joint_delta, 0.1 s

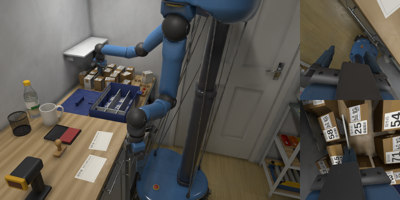R joints 4 36 53 -14 -78 89, 677 -309 911, 17 -25 -95, -98 0 -17, 3. L joints 75 -6 119 0 -113 -40, 160 510 940, 0 0 -100, 56 -83 0, 94. Torso joints 774. Base. Camera 11 1117 1639, 14 -83 -53, -98 -21 6

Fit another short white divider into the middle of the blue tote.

R495471596502449498497 B500500500
